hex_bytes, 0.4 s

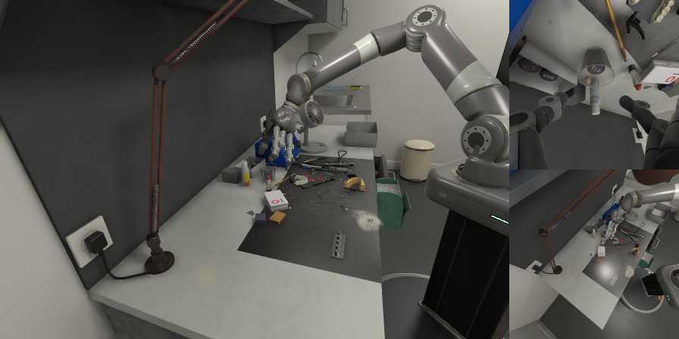R 20 349 908, -52 82 -23, 32 -7 -94, 82, tips 0 -54 176, 30 125 157, 0 51 178, -30 125 157. Camera 1285, -3 42 91, 100 8 0

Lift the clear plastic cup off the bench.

93480C74065D7B86F4764800800800800800800800800800800800800
